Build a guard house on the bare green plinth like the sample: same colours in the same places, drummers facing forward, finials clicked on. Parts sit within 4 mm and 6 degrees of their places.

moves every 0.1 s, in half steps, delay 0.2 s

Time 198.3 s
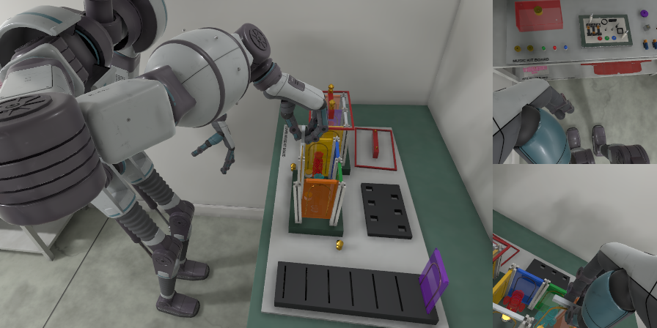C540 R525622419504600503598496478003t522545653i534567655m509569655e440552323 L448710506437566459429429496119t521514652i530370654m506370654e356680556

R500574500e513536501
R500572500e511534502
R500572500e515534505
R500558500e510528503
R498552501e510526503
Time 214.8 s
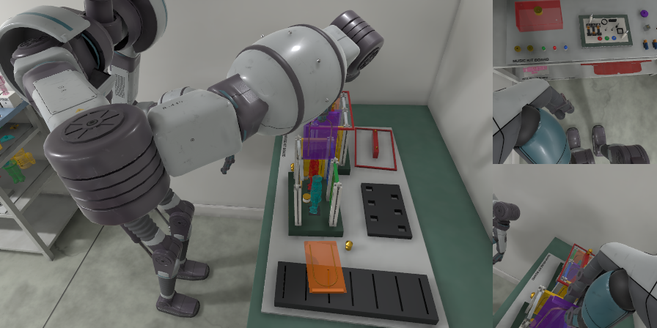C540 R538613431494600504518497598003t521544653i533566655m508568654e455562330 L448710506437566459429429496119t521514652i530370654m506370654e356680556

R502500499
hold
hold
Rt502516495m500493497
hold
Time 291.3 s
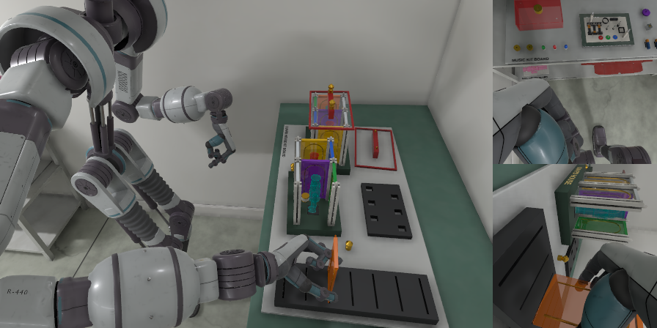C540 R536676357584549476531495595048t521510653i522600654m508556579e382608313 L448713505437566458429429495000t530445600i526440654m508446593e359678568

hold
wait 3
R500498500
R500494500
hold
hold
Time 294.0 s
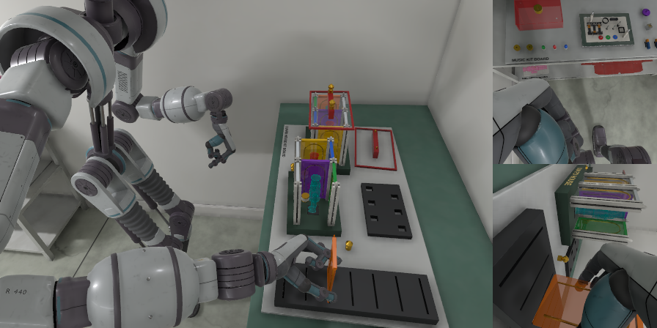C540 R535675357584549476531495595048t521509653i522600654m508556579e382608313 L448713505437566458429429495000t530445600i526440654m508446593e359678568

hold
hold
R500498500
R500494500
hold
hold
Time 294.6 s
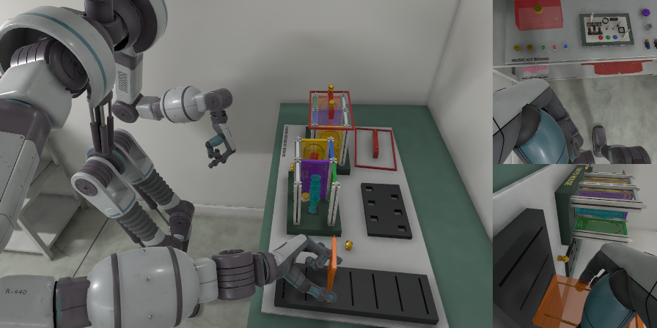C540 R535675357584549476531495595048t522509653i521601654m508556579e382608313 L448713505437566458429429495000t530445600i526440654m508446593e359678568

hold
R502498499
R504498500
hold
hold
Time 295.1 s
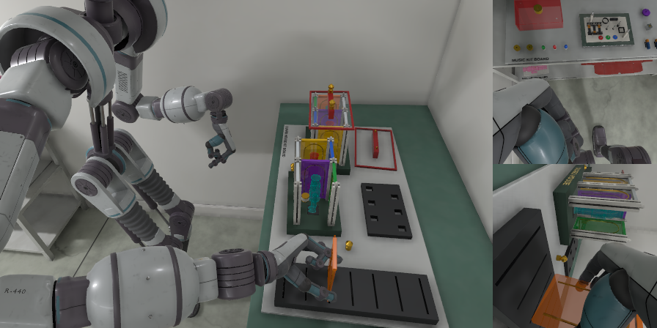C540 R535675357584549476531495595048t523509653i521601654m508556579e382607313 L448713505437566458429429495000t530445600i526440654m508446593e359678568

Rt500523498
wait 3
R500502500
R500504500
R500504500
R500504500t499523498i503481499
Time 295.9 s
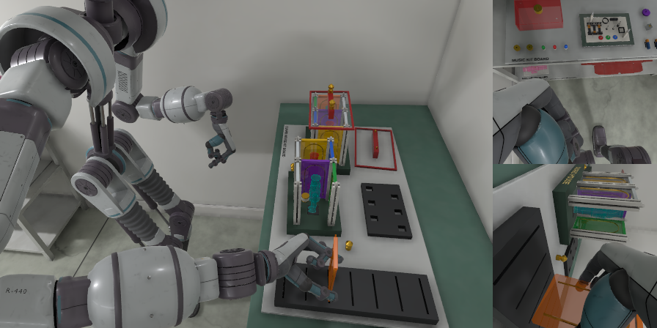C540 R536675357584549476531495595048t523509653i521601654m508556579e383607313 L448713505437566458429429495000t530445600i526440654m508446593e359678568

R500504500
R500506500
R500504500
R500502500
hold
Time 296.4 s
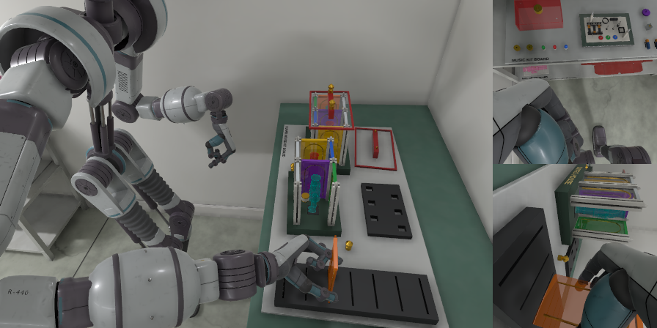C540 R536676357584549476531495595048t521510653i522601654m508556579e382609313 L448713505437566458429429495000t530445600i526440654m508446593e359678568

hold
R500502500
R501506502498500501500
R501508504496500501500
R501508504494500502500
R500500500500500500500
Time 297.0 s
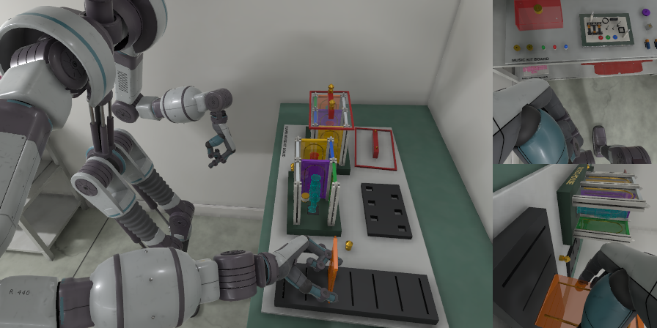C540 R536677357584549475531496595048t521510653i522601654m508556579e383609313 L448713505437566458429429495000t530445600i526440654m508446593e359678568

hold
Rt503523498
hold
hold
hold
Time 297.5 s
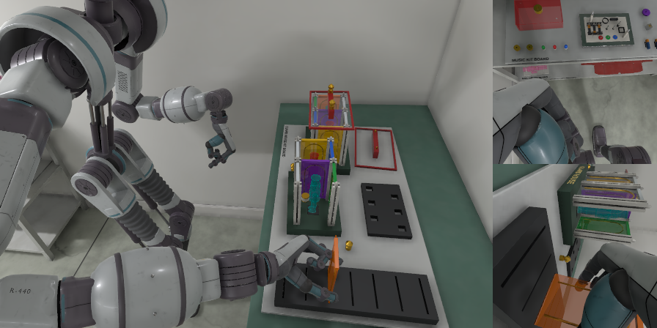C540 R536677357583549475531496595048t521509653i522600654m508556579e384607313 L448713505437566458429429495000t530445600i526440654m508446593e359678568

R499502498
R497504499498500501500
R498506501
R500506500498500501500
R499510503
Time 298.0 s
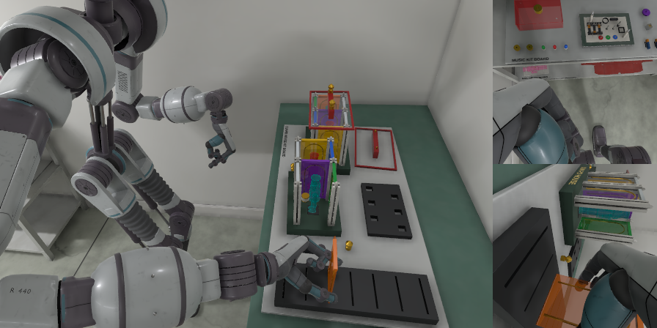C540 R536677357583549475531497595048t522509653i522600654m508556579e384607313 L448713505437566458429429495000t530445600i526440654m508446593e359678568

R501508502498500501500e517474494
R499508503496500501500e522466491
R500506500e519470495
R498510501498500501500e518478495
R498510501498500501500e518480495
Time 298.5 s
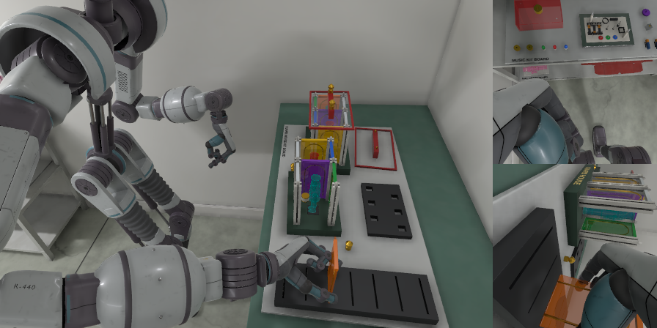C540 R536679357583549474531499595048t522509653i522600654m508556579e387603312 L448713505437566458429429495000t530445600i526440654m508446593e359678568

R500508500498500501500e514484497
R500510500496500501500
R499510498
R499506498498502501500
hold
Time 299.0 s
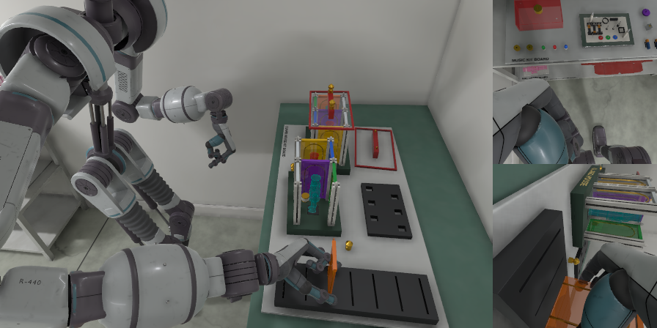C540 R536682358583548473530502595048t522509653i522600654m508556579e391598311 L448713505437566458429429495000t530445600i526440654m508446593e359678568

hold
hold
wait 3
R499502498t503523498i501482499
hold
hold
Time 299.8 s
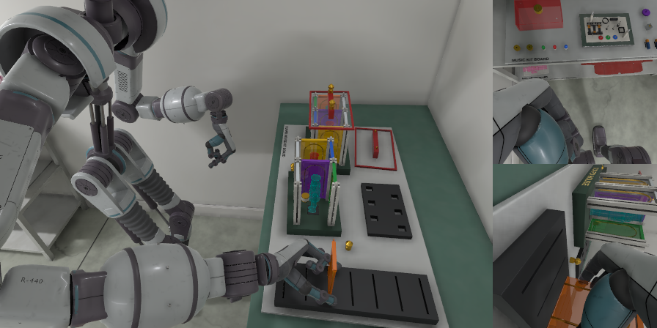C540 R536682358583548472531502595048t522509653i522600654m508556579e392597311 L448713505437566458429429495000t530445600i526440654m508446593e359678568

Rt502515500i501488500
R499500498t500504500i500497500
Rt500499500i501500500
hold
Ri501500500
Rt500499500
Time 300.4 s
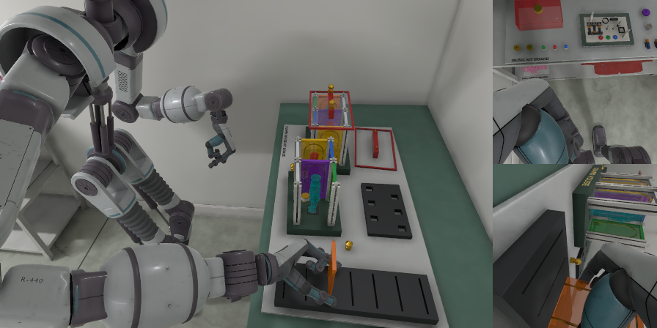C540 R536682358583549472531502595052t522507653i522603654m508556579e392597311 L448713505437566458429429495000t530445600i526440654m508446593e359678568

R499498498t500497500i500503500
R497496499t500494500i499509500m500498504
R492490501t500491500i499514500m500498509
R488482502t500491500i500512500m500498509
R486476503t500495500i500506500m500500508
R488472502t500499500m500501505
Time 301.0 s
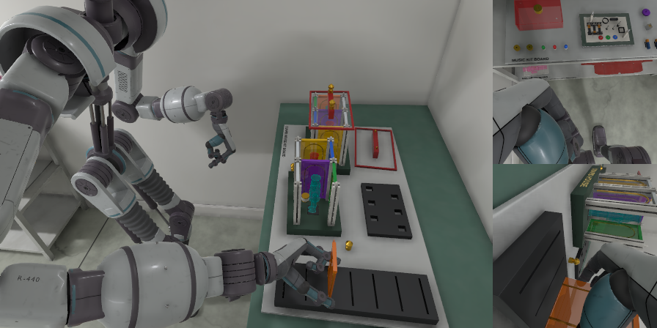C540 R535680358583549472531502595065t522499653i521615654m508554585e392595310 L448713505437566458429429495000t530445600i526440654m508446593e359678568

R492460501t500502500m500501504
R496446500
R498446501
R501456502
R500464500
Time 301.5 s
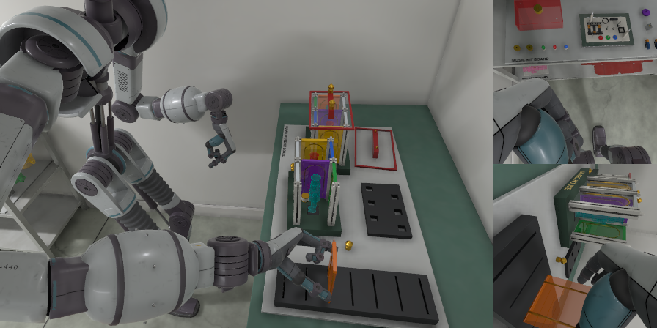C540 R532670358583548472531502595068t522498653i521618654m508555593e389587309 L448713505437566458429429495000t530445600i526440654m508446593e359678568

R502466499
R500468500
R500466500e491486499
R500468500
R500478500501502504500
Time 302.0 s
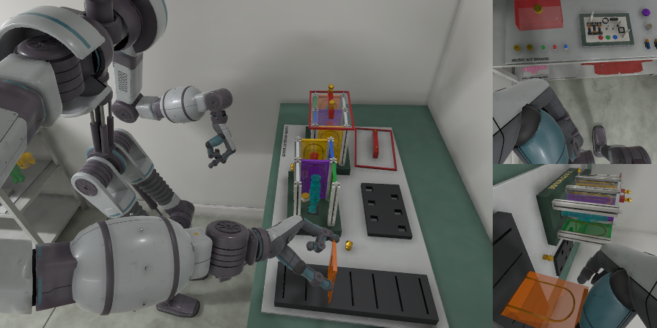C540 R532660358583548472531502595068t522498653i521618654m508555593e388580308 L448713505437566458429429495000t530445600i526440654m508446593e359678568

R503482501502506506500
R503490501502508506500
R503490501502510506500
R500492500503512507500
R501490502506516510500e511486500
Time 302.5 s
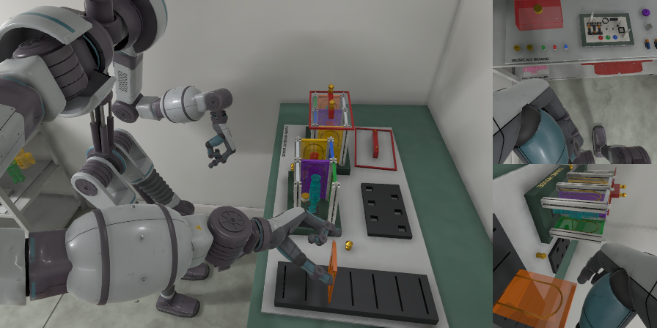C540 R532655358580551469535502594068t522498653i521618654m508555593e388575308 L448713505437566458429429495000t530445600i526440654m508446593e359678568

R503492503508520514500e515492501
R503494503508522514500e515498501
R503496503508522514500
R503492501509522514500
R503490503509522514500
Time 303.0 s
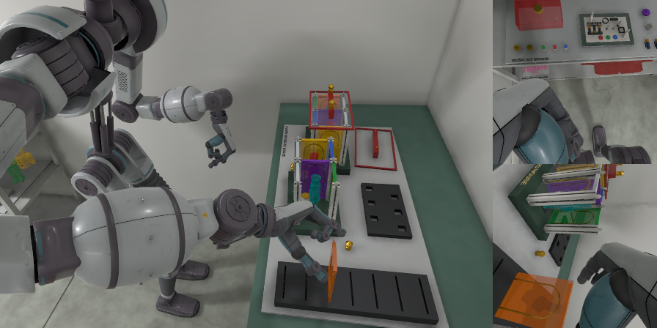C540 R532654358568561460550501587068t522498653i521618654m508555593e391573308 L448713505437566458430429495000t530445600i526440654m508446593e359678568

R503492501509522514500
R503492501511522513500
R504492500511522511500
R504492500511522511500
R504494500512522510500
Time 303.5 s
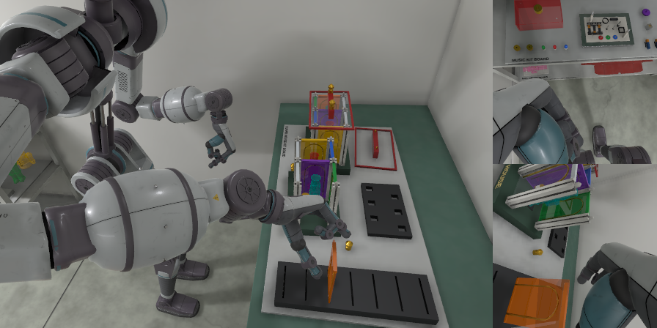C540 R532652358551573455566500575068t522498653i521618654m508555593e396571308 L448713505437566458429429495000t530445600i526440654m508446593e359678568

R504494499512522510500
R504494499512520510500
R504492499512520510500
R504494499514522508500
R503494497514522508500
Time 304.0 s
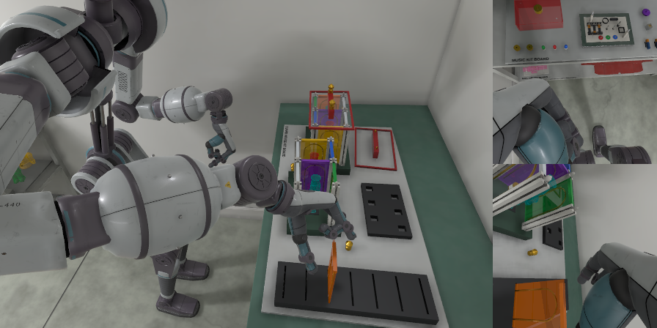C540 R533651358535582455579499561068t522498653i521618654m508555593e401569309 L448713505437566458429429495000t530445600i526440654m508446593e359678568

R503494497514522508500
R503494497516522507500
R502496495516522507500
R502494493515522505500
R502496495515522505500
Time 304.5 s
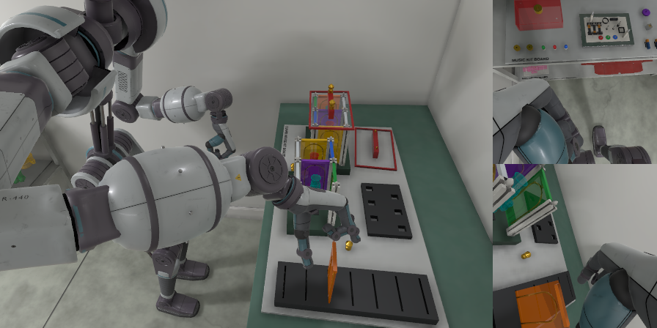C540 R533650357520590461590498543068t522498653i521618654m508555593e405567309 L448713505437566458429429495000t530445600i526440654m508446593e359678568

R502498495515522505500
R503498492514520503500
R503498490516520502500
R501498491516522502500
R502500493516522502500
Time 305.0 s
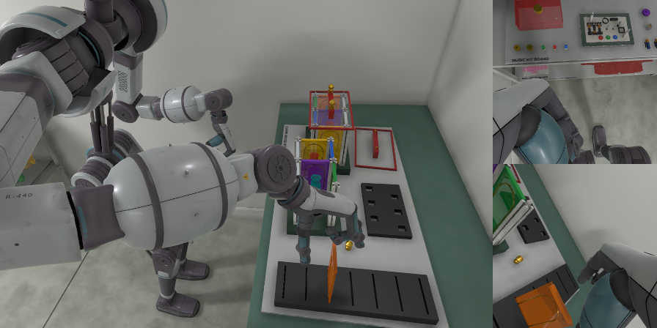C540 R533649356510595471597497524068t522498653i521618654m508555593e406567310 L448713505437566458429429495000t530445600i526440654m508446593e359678568

R502500493515522501500
R502500493515522501500
R501500491517522500500
R499502492516520498500
R499502492516520498500
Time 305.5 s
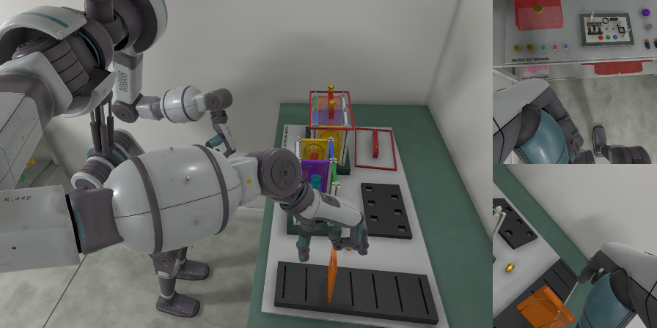C540 R533649355504599484600497504068t522498653i521618654m508555593e406568310 L448713505437566458429429495000t530445600i526440654m508446593e359678568

R500502494516522498500
R502502493516522496500
R500504494512518498500
R500502496506510500500
R499500498
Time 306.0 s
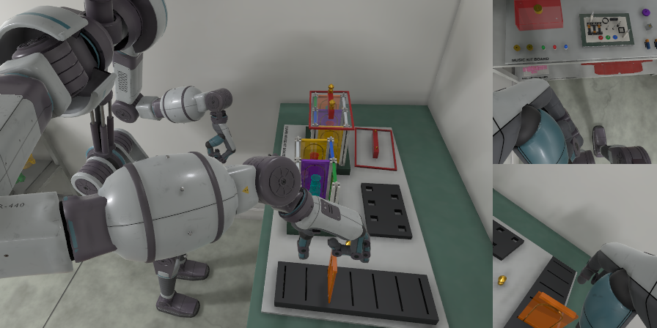C540 R533650353504600498599495484068t522498653i521618654m508555593e404569309 L448713505437566458429429495000t530445600i526440654m508446593e359678568

hold
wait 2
Rt500498500i503503500m500500510
Rt500494500i507507500m498512535
Rt500491499i508506500m499545555
Rt500491499i508507500m500571547
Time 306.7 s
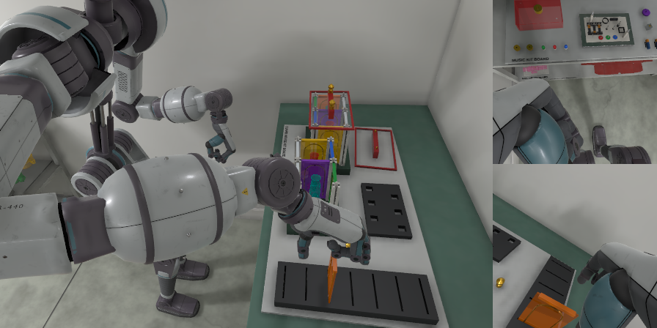C540 R533650353504600500598496481069t522497653i522619654m508554595e403570309 L448713505437566458429429495000t530445600i526440654m508446593e359678568

Ri506505499m502553524
Rm502530503
Rm501513499
hold
hold
